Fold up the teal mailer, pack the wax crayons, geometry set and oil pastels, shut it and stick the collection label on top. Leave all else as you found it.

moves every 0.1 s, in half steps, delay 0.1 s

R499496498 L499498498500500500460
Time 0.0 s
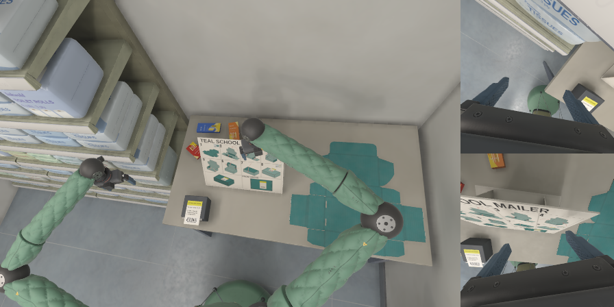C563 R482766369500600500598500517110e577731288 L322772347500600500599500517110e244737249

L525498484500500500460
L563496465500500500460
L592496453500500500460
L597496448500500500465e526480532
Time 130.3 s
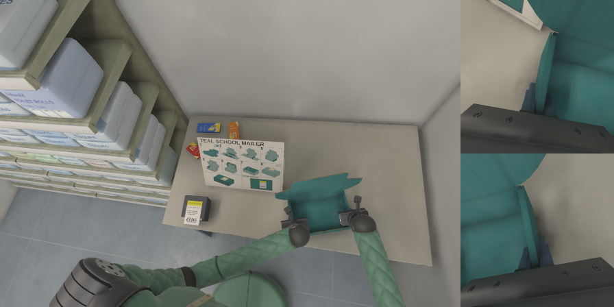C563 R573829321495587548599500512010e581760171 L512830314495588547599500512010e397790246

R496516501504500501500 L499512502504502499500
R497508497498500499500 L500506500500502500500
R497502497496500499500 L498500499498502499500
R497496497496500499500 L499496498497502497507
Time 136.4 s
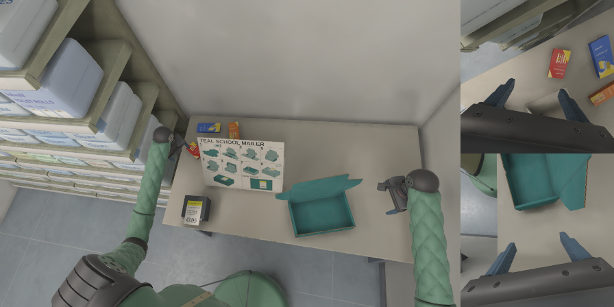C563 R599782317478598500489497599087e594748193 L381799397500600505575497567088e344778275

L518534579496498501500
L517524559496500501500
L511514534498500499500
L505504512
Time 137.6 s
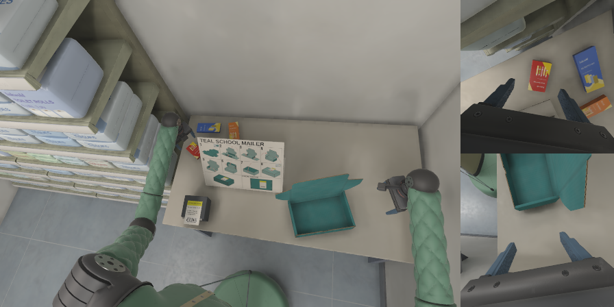C563 R599782318478598500489497599087e594748193 L384806414501600500574499568088e352774293

R501498496
hold
hold
L508540494500496500500
L515582492500492500500
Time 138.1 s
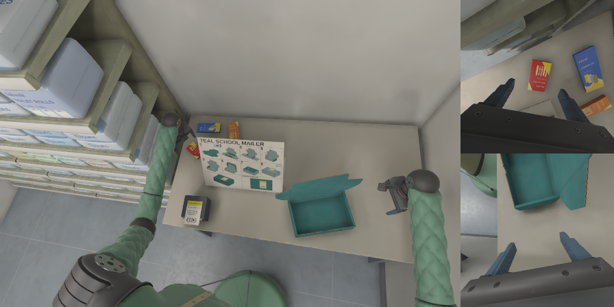C563 R599782317478598500489497599087e594748193 L384807414501600500574499568088e352774294

L517594490499490502500
L510580494
L505568495500496500500
L501556496e511502505
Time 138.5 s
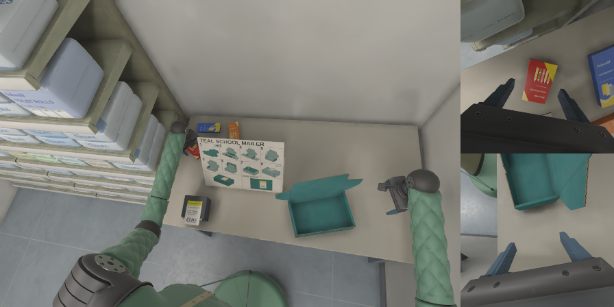C563 R599782317478598500489497599087e594748193 L387826413500600500570500572088e357777290

L501530498
hold
hold
hold
hold
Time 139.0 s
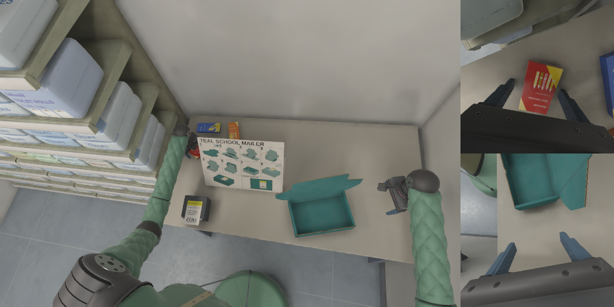C563 R599782317478598500489497599087e594749193 L387832413500600500569500572088e357777290

hold
L499496498
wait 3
L498496499500500500460
L498496499500500500460
L501496498500500500460
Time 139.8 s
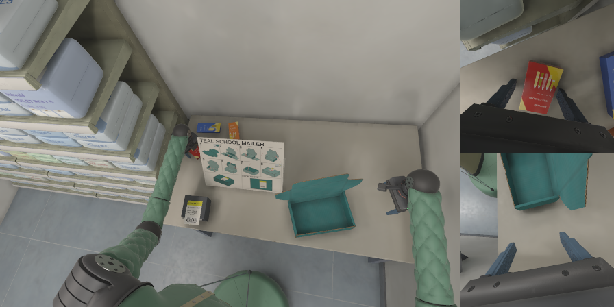C563 R599782317478598500489497599087e594749193 L387832413500600500569500572071e357777290

L501498498500500500460
L501498498500500500490
L499498498500500500490
L499498498500500500490
hold
L494468498
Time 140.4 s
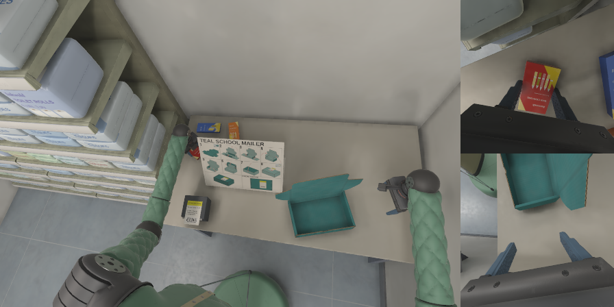C563 R599782317478598500489497599087e594749193 L387832413500600500569500572057e357777290

L487418501
L481380493502502501500
L480374476504504501500
L477388448504506499500
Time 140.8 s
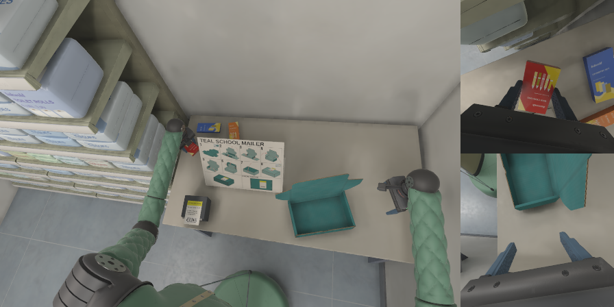C563 R599782317478598500489497599087e594749193 L384815412500600501570500571057e354776290

L476408415506510500500
L482430391508516502500
L499448382510524503500e443502414
L524462382510536503500
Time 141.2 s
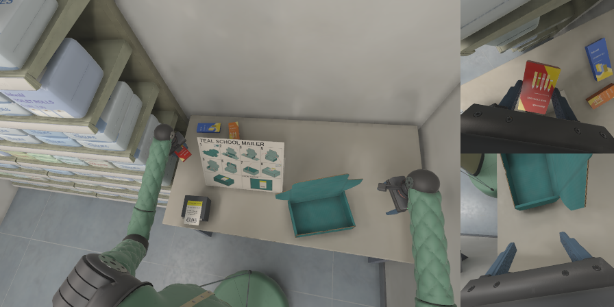C563 R599782317478598500489497599087e594749193 L381797395499600507576496565057e344777278

L551476383509548505500
L571488391509554505500
L585496395507558504500
L590498398507562504500
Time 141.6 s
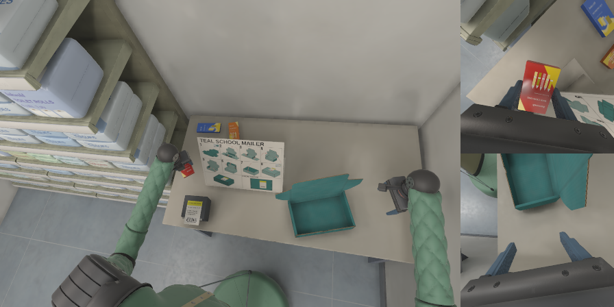C563 R599782317478598500489497599087e594748193 L392793371499599515594496535057e332776261

L591500401507562504500
L593500403507562504500
L596502408505562504500
L603506410505564504500
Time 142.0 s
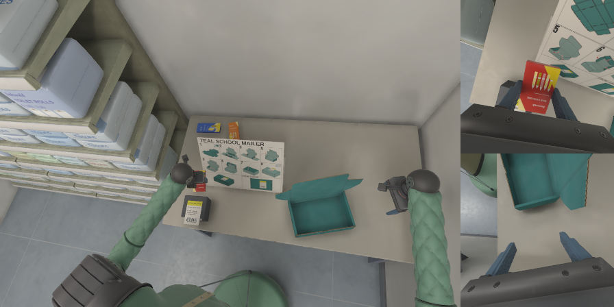C563 R599782317478598500489497599087e594748193 L411793351503598520600499490057e324772254

L604508416503562503500
L607508419501562504500
L610510422501562504500
L610510424501562504500
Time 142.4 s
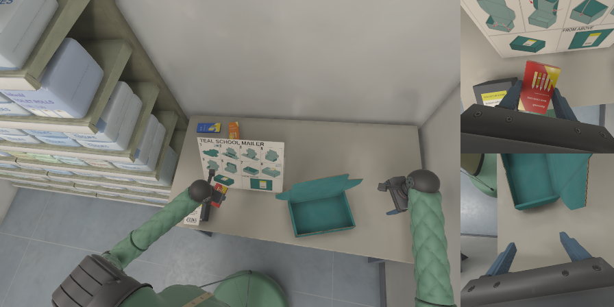C563 R599782317478598500489497599087e594748194 L431794336507598520588503453057e323770260

L610510422501564504500
L610510422499564504500
L610510422499562504500
L614508423501560504500
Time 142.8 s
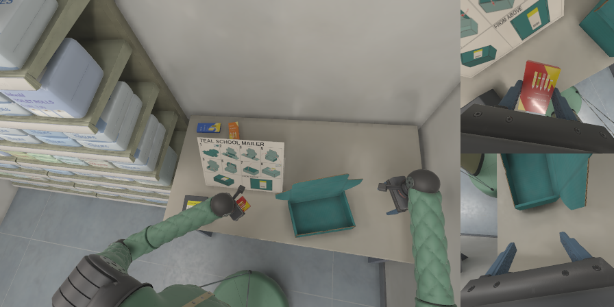C563 R599782317478598500489497599087e594748193 L457797319512598515554507416057e332773272

L617508430501558504500
L621508446499548504500
L625508466497534503500
L628506485497522503500
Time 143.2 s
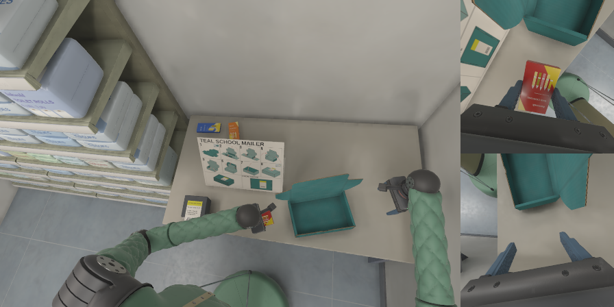C563 R599782317478598500489497599087e594748193 L482800306513599511519508402057e351778282

L629504504
L629504514496504501500
L628504516
L626502518498500501500
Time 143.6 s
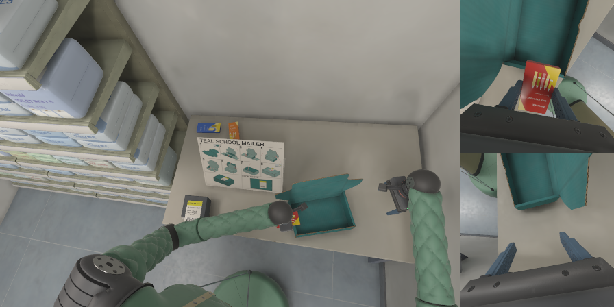C563 R600782317478598500489497599087e594748193 L509802307512599507511506401057e379782288

L628502518498500501500
L618514518497500503500
L606538514495500505500
L574570510494500509500
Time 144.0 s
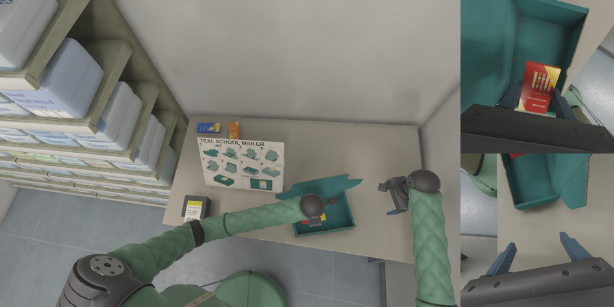C563 R600782317478598500489497599087e594748193 L536805311509600505511504401057e406781291

L534604505492500512500
L504612501495500511500
L494594500498500506500
L494558498
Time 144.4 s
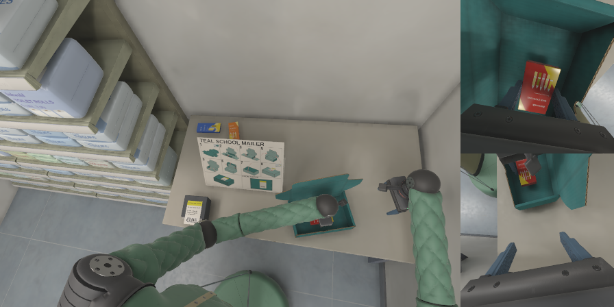C563 R599782317478598500489497599087e594749193 L543826312500600500511500401057e418779290

L494524498
hold
hold
hold
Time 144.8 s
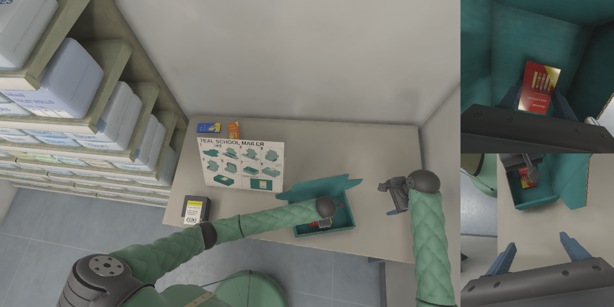C563 R599782317478598500489497599087e594748193 L543831312500600500511500401057e418780288

L498498499
L498498499500500500531
hold
hold
hold
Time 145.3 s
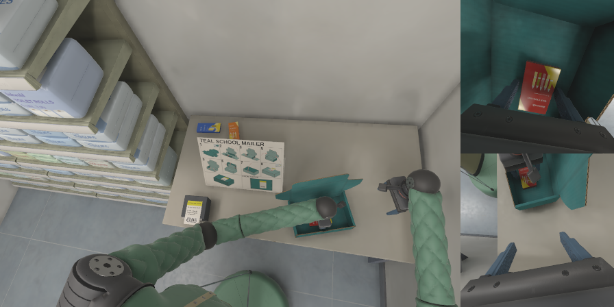C563 R599782317478598500489497599087e594748193 L543831312500600500511500401083e418780288

L498496499
hold
L498486499
L498442499
L496396499
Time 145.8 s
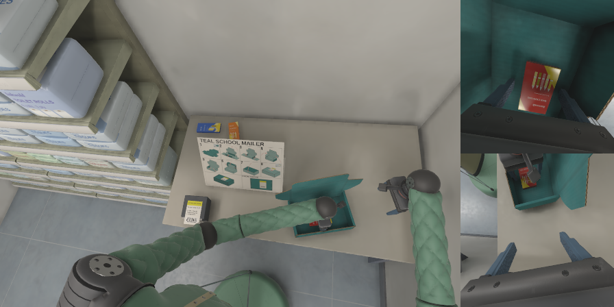C563 R599782317478598500489497599087e594748193 L543830312500600500511500401088e418780288

L484376498
L464384494501500498500
L426420490504500495500
L390464484504500493500
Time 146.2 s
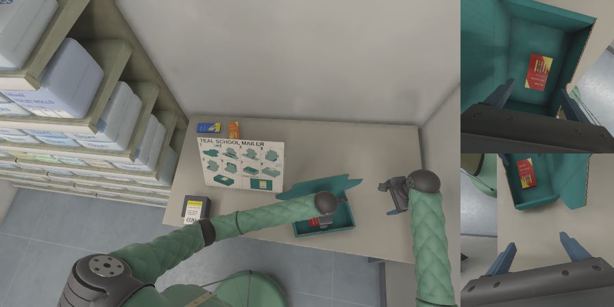C563 R599782317478598500489497599087e594748193 L540808312501600501511501401088e417779292

L368484481506498493500
L367488480506498493500
L370490481506500493500
L370492481504500493500
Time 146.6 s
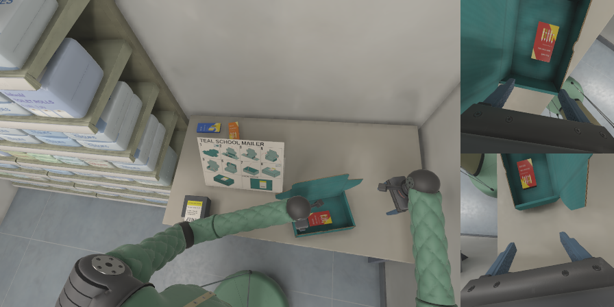C563 R599782317478598500489497599087e594749193 L516802308507600505512504401088e392782289

L370490483504498493500
L372490490504494493500
L371488508504482493500
L375488526502470494500e384478462
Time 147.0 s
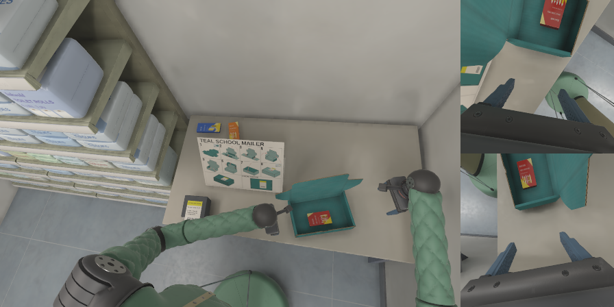C563 R599782317478598500489497599087e594748193 L489800305512599509514507401088e361780285

L380488544501456496500
L385488558499446496500
L386488568499440498500
L387488571497440497500
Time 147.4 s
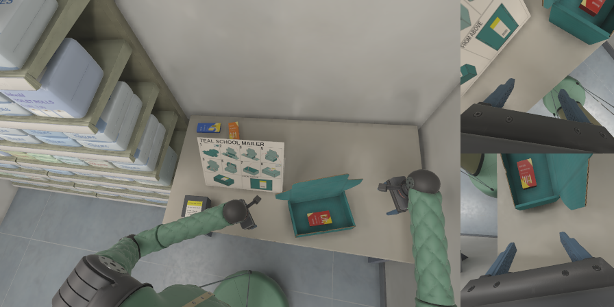C563 R599782317478598500489497599087e594748193 L463798313513598513543506410088e338775275

L387488573497438497500
L387488571499438496500
L385488572499436496500
L387488571499438498500
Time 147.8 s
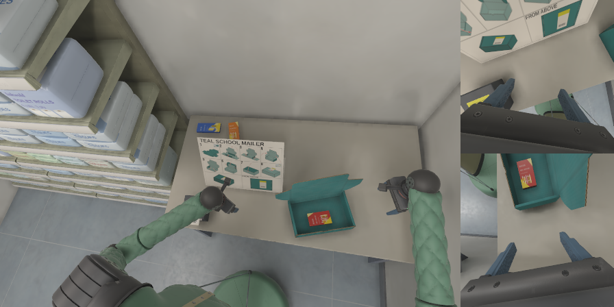C563 R599782317478598500489497599087e594748193 L440795329510598516578502437088e324771265

L391488574497438497500
L395488575497438497500e509510467
L399490582497438497500
L403490590495438496500
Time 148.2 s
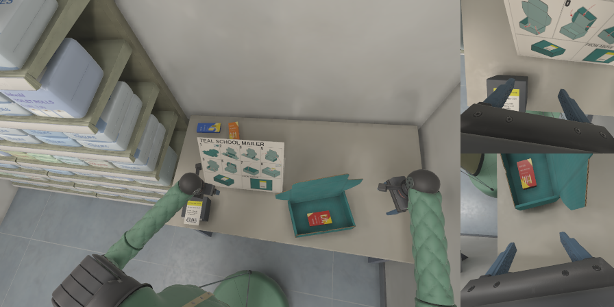C563 R599782317478598500489497599087e594748193 L417793344506598517597499477088e320770256

L412490594493440494500
L415492599493438494500
L418492596493440494500
L422492597493440494500
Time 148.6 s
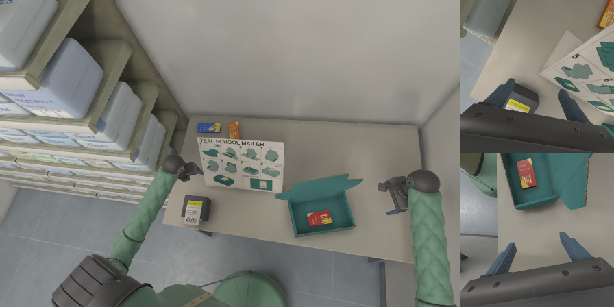C563 R599782317478598500489497599087e594748193 L398791364503599514597494522088e328774256

L428490603493440494500
L440490612493436494500
L466492617494436492500
L490492626496436493500
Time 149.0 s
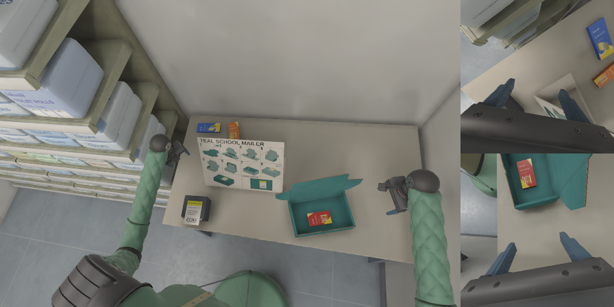C563 R599782317478598500489497599087e594748193 L382790385503600509578492562088e340778268

L513492626498440493500
L527492628498442493500e596484620
L534496625498446493500
L537504622497450495500
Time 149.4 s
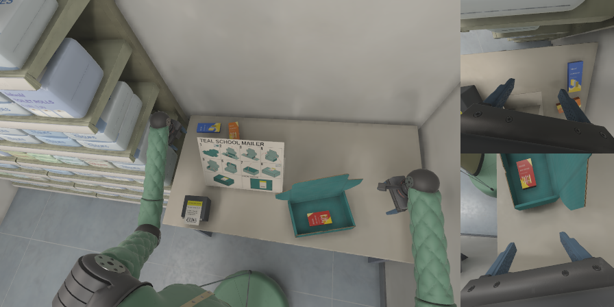C563 R599782318478598500489497599087e594748193 L382789412505600507542491590088e359777291

L545524616495458495500
L549542601493472496500
L550556584492486500500
L545556562494496500500
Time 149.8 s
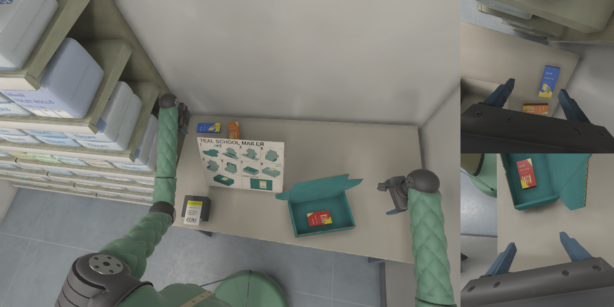C563 R599782317478598500489497599087e594748193 L390795437507600504513495599088e376770312

L533544538496500501500
L525528523496500499500
L514510510
hold
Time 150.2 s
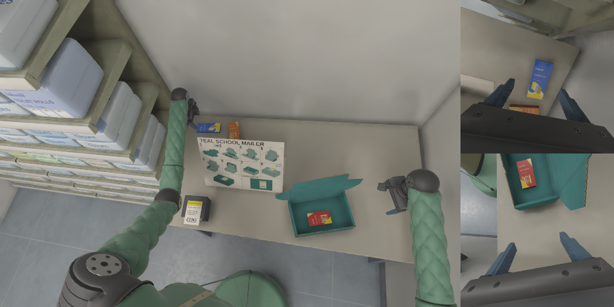C563 R599782317478598500489497599087e594748193 L397805447507600499511500599088e382764321

hold
hold
hold
hold
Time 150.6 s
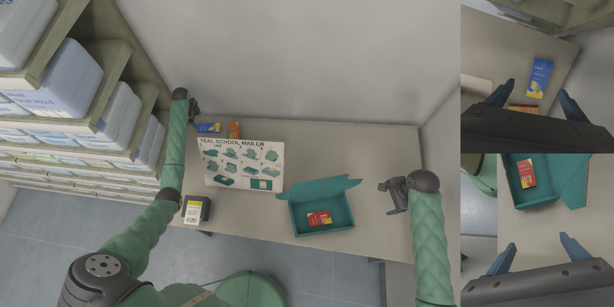C563 R599782317478598500489497599087e594748193 L398805447507600499511500599088e383764322

L507542504500500500496
L512584508
L514596504499502502500
L510584503
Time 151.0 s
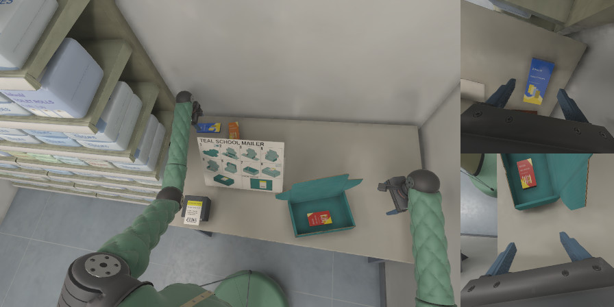C563 R599782317478598500489497599087e594748193 L399817449507600499511500599084e385764322

L506570500502500501500
L505554497
L501530496
hold
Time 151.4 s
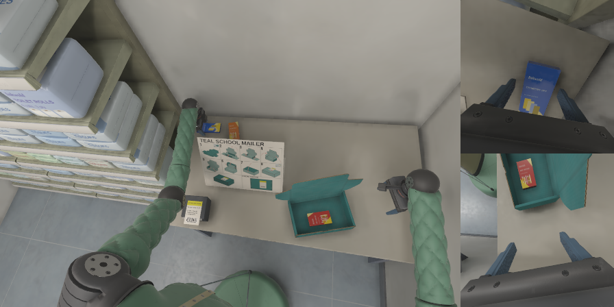C563 R599782317478598500489497599087e594748193 L401831449507600499511500599084e387763323

hold
L501496498
L501496498500500500460
L501496498500500500460
L501496498500500500460
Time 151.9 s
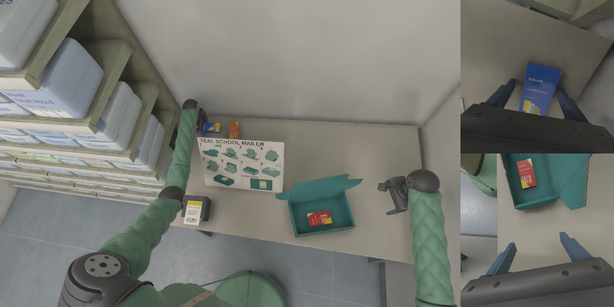C563 R599782317478598500489497599087e594748193 L401832449507600499512500599084e387763323

L501496498500500500460
L499496498500500500460
L499496498500500500490
L499496498500500500490
L501496498500500500490
L499488498e498490514
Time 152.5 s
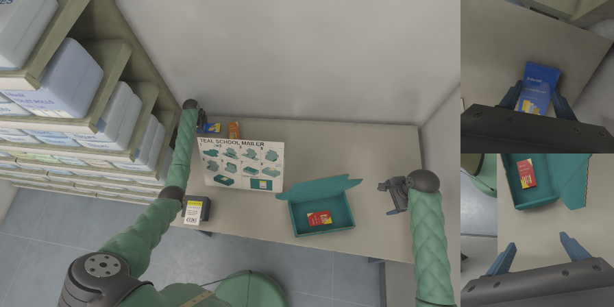C563 R599782317478598500489497599087e594748193 L401832449507600499512500599057e387763323

L495444496
L487396494
L479372484502500499500
L472372472504500499500
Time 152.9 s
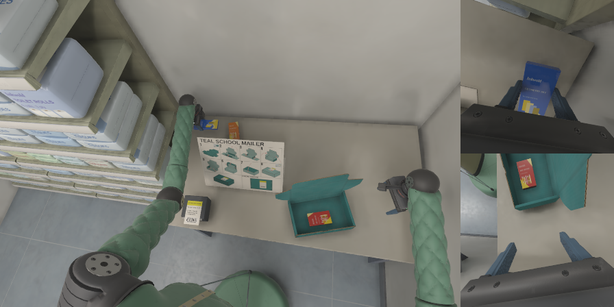C563 R599782317478598500489497599087e594749193 L399818448507600500512499599057e384764322

L461384452506502500500
L450394432508504500500
L447418407508516502500e441532436
L448440386508530502500e427534420
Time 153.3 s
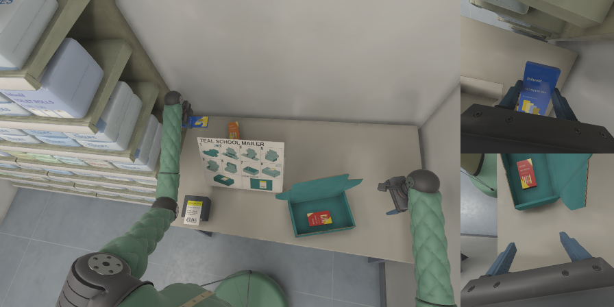C563 R599782317478598500489497599087e594749193 L391794437506600506514493599057e377770313

L454470373505544504500e417530409
L458488364502554507500
L465500362500560508500
L474504358500564506500
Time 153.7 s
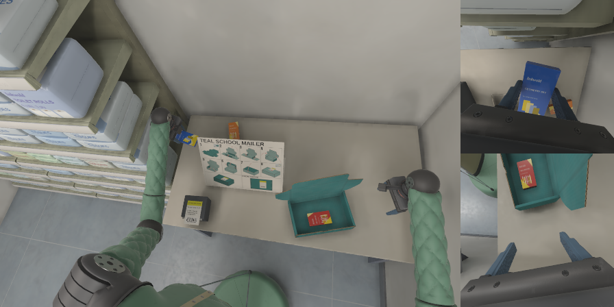C563 R599782317478598500489497599087e594748193 L382789411504600508546490588057e359777292

L495504358502566507500
L520506360502568507500
L549506368502568509500e425486419
L568506380504566507500e438482439
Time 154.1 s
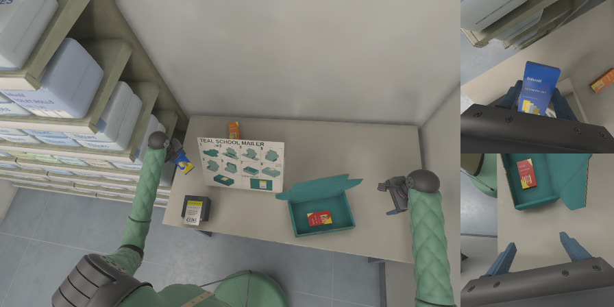C563 R599782317478598500489497599087e594748193 L382790382503600509582493557057e340778268

L582508383504566507500e447482452
L585508386505564505500
L589506387505566505500
L592508392505566505500
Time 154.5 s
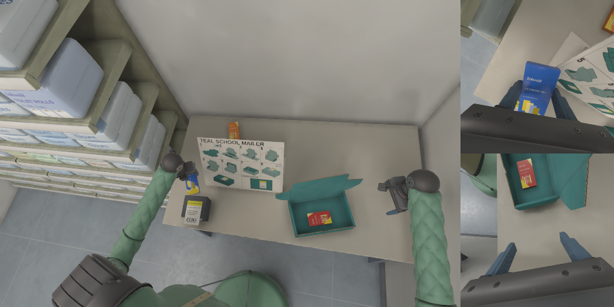C563 R599782317478598500489497599087e594748193 L400792359501599512599497513057e327774256

L598508400503566505500
L606510407503566505500
L614510415501566504500
L619510423501564504500
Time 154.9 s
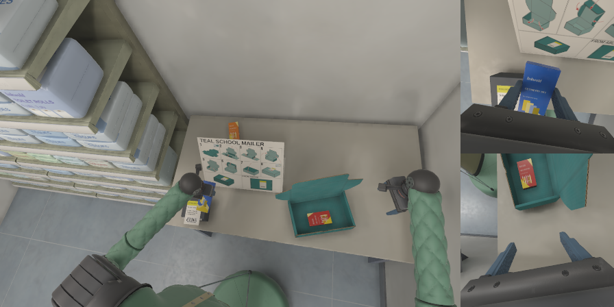C563 R599782317478598500489497599087e594748193 L418794341503599514596502471057e321770256

L622510424499566504500
L622510426499566504500
L622510426501566504500
L620508427501564504500
